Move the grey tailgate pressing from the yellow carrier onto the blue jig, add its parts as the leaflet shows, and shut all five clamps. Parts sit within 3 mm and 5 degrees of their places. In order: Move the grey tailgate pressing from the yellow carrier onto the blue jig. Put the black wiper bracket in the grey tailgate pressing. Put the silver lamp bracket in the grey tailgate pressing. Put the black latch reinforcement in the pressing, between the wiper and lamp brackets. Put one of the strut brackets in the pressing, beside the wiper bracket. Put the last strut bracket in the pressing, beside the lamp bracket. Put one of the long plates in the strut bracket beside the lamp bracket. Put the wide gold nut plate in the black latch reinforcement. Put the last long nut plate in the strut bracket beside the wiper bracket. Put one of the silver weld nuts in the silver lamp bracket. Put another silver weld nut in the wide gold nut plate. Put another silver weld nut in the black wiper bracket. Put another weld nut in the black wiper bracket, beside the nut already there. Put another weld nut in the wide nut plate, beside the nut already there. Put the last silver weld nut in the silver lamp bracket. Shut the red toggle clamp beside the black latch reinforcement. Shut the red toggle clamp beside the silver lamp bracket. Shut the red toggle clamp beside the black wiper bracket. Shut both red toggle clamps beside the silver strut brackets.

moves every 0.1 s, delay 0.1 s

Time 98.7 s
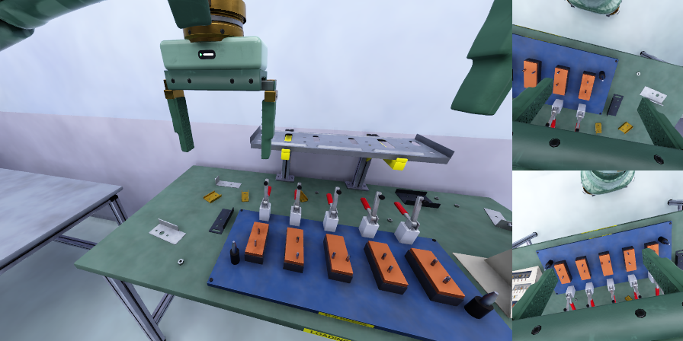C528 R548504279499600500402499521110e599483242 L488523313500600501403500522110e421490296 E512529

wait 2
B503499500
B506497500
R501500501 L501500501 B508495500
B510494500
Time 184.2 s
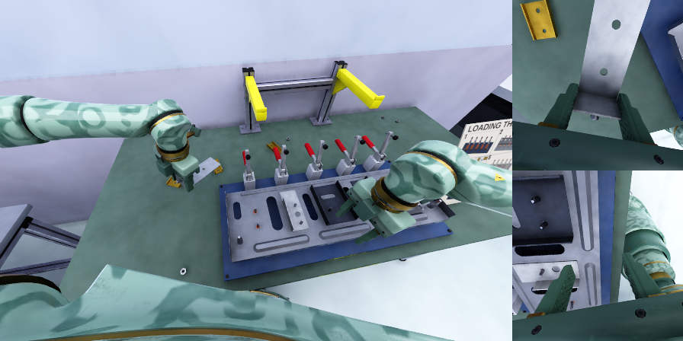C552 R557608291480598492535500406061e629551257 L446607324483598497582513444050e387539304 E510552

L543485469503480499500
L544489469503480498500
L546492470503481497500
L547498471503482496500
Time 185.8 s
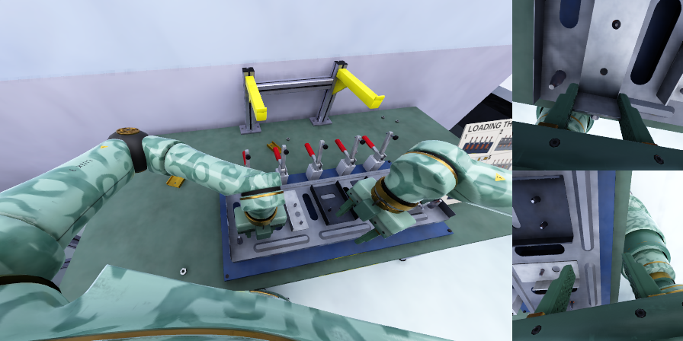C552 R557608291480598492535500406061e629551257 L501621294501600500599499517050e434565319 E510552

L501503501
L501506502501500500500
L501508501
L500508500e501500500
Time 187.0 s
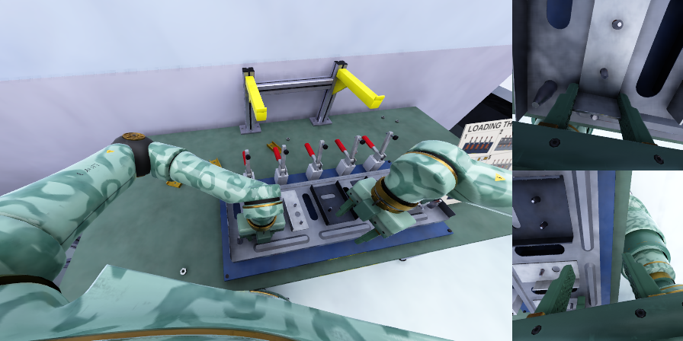C552 R557608291480598492535500406061e628551257 L502631294500600500599500517050e434568318 E510552

hold
hold
hold
L500501501499500500512
hold
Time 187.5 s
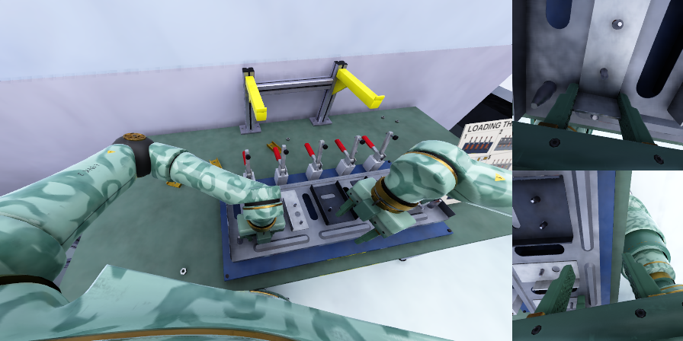C552 R557608291480598492535500406061e628551258 L502631294500600501599500517050e434568318 E510552

hold
L500499499
L500496499
L500491499
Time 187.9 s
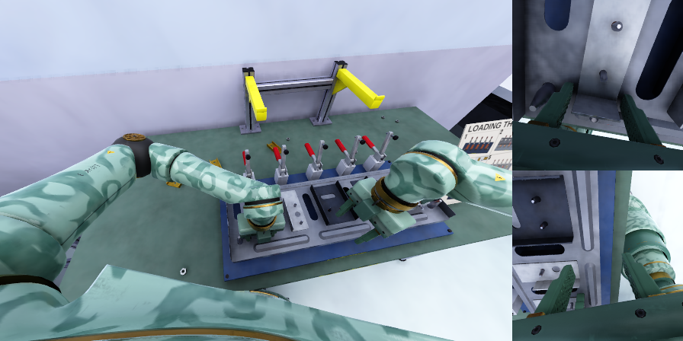C552 R557608291480598492535500406061e628551257 L502631295500600500599500517062e434568318 E510552

L500480499
L500466499
L493463503
L482473511501498501500
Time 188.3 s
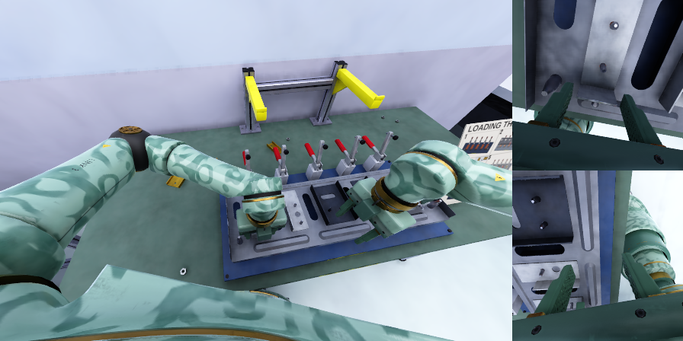C552 R557608291480598492535500406061e628551257 L502622294501600500599499517062e435563320 E510552

L472488521501497502496
L467502532502496501500
L467511539502496501500
L470514541502495502500
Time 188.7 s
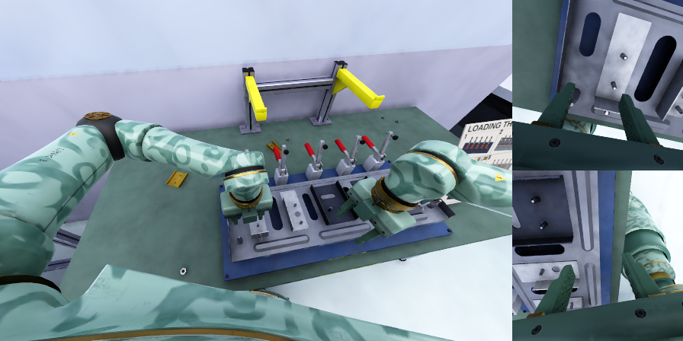C552 R557608291480598492535500406061e628551257 L491616304499600502598500521058e422557320 E510552

L472514543503495502500
L473514544504495501500
L474513545504494501500
L476513546503494501500
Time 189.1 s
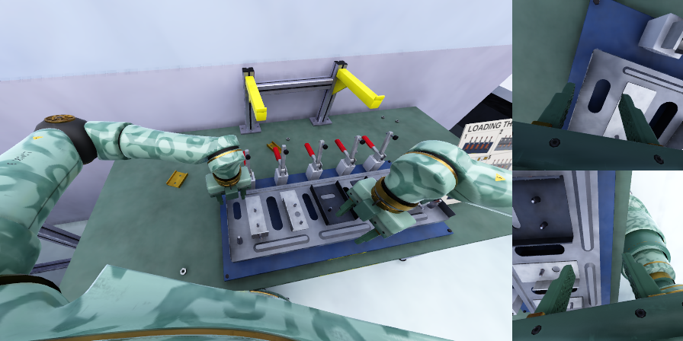C552 R557608291480598492535500406061e628551257 L478622322497600506596501528058e409556316 E510552

L477513547503495501500
L478512547504495501500
L479512547504494501500
L480512548504495501500
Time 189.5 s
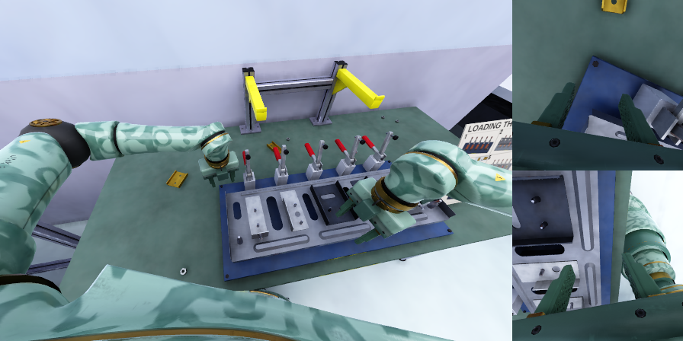C552 R557608291480598492535500406061e629551257 L467629346494599510593502537058e406557314 E510552

L480512548504495501500
L481512548503496500500
L484511543503497500500
L488508534503497500500
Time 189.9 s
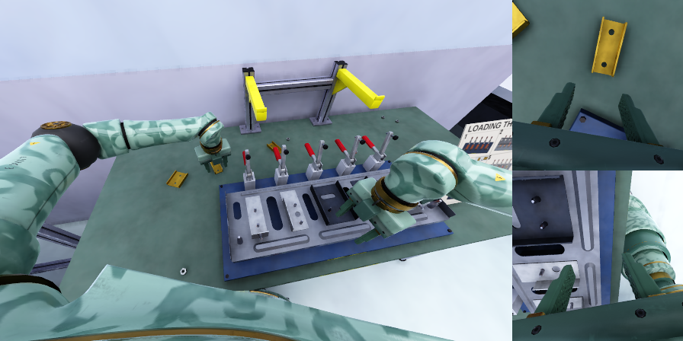C552 R557608291480598492535500406061e629551257 L458634365492599513590501543058e409559315 E510552

L493505521
L498502508
hold
L501499500
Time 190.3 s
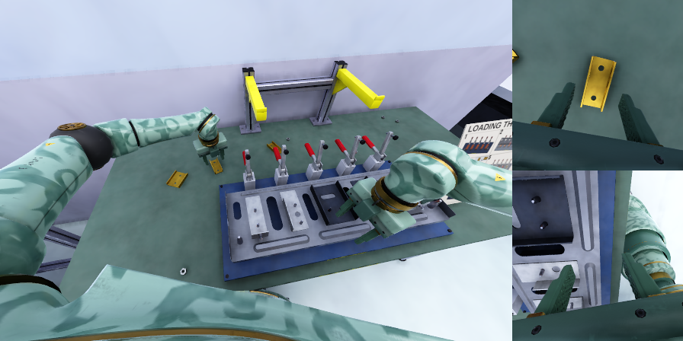C552 R557608291480598492535500406061e628551257 L454637375492599515589500545058e413560316 E510552

hold
L500504500
L499513500500501500500
L499520501500502500500
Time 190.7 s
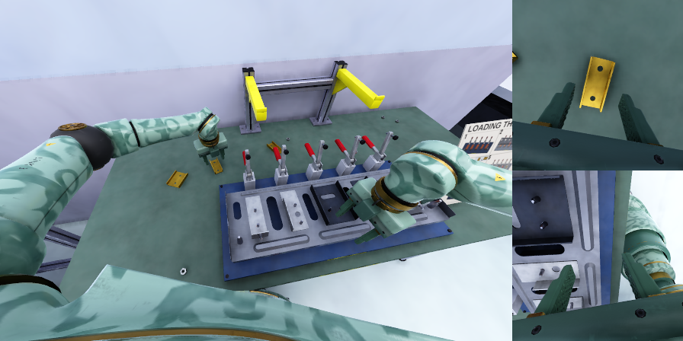C552 R557608291480598492535500406061e628551257 L454637375492598515589500545058e413561316 E510552

L499520502
L499516502
L499510501
L499505500
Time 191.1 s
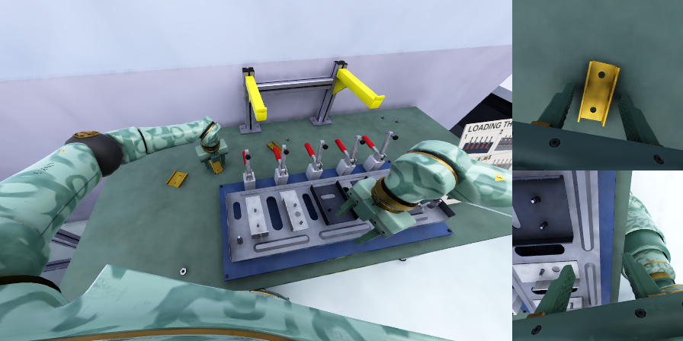C552 R557608291480598492535500406061e629551257 L454646376492599515590500544058e417566315 E510552

L499502500
hold
hold
hold
hold
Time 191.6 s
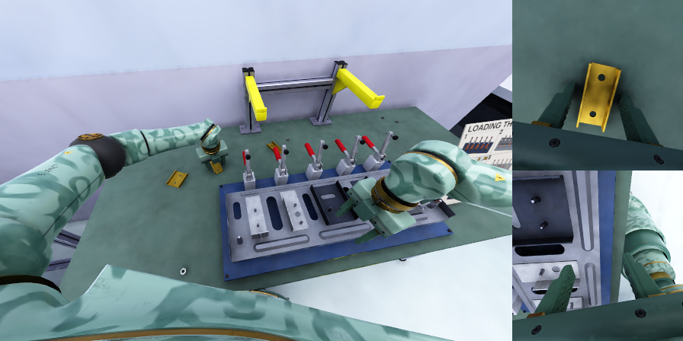C552 R557608291480598492535500406061e629551257 L454647376492598516590500544058e417566315 E510552

hold
L500499499
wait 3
L499500500500500500460
L499500500500500500460
L500500499500500500460
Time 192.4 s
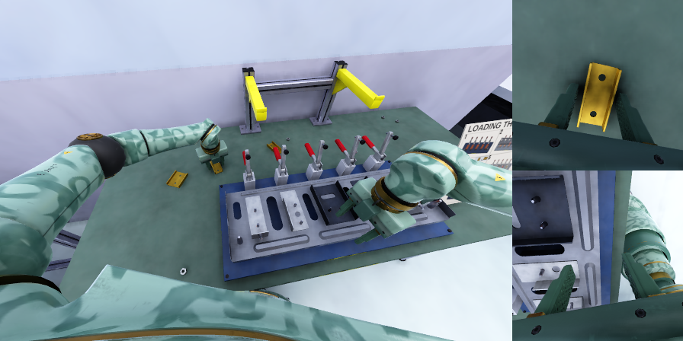C552 R557608291480598492535500406061e629551257 L453647376492598515590500544036e417566315 E510552

L500499499500500500490
L500499499500500500490
L500499500500500500490
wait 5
L500496499
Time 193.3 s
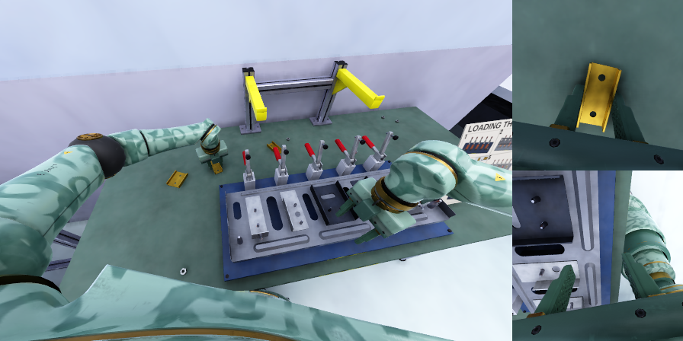C552 R557608291480598492535500406061e629551257 L454647376492598515590500544035e417566315 E510552

L501492498
L501487497
L502482496
L505473491500501500500
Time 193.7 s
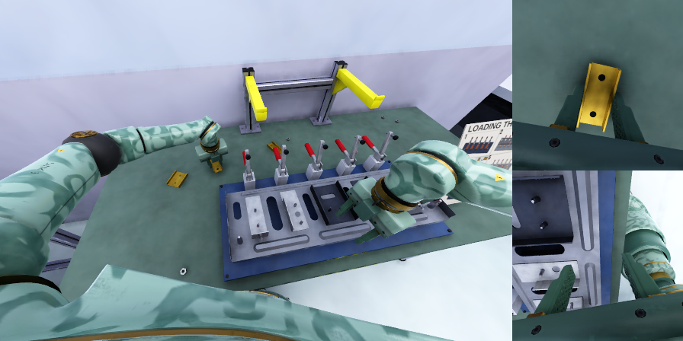C552 R557608291480598492535500406061e629551257 L454643375492598516590500544035e415564315 E510552

L509464485500502500500
L514460478500503501500
L518461472499504501500
L521464469499504501500
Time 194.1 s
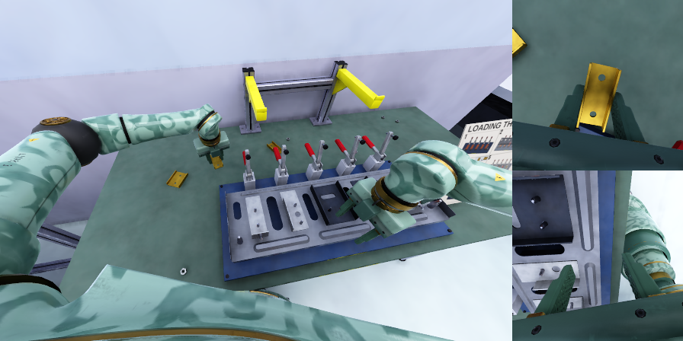C552 R557608291480598492535500406061e629551257 L459628367492598517591500541035e409557315 E510552

L523466467499505500500
L524469464499505500500
L525473462500505501500
L527478460500505501500
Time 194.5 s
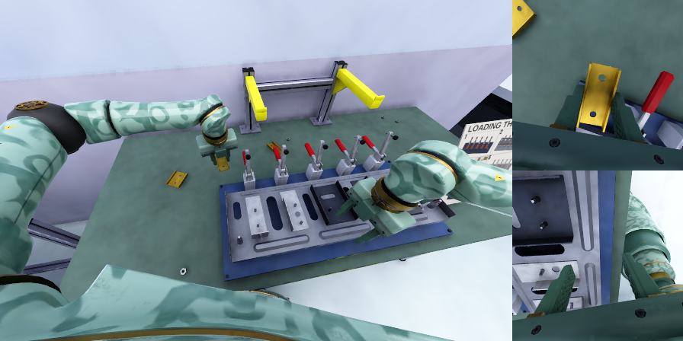C552 R557608291480598492535500406061e629551257 L469614353493598517594501534035e407549316 E510552

L528483458499505501500
L529490457499505500500
L529497456499505500500
L529504456500505501500
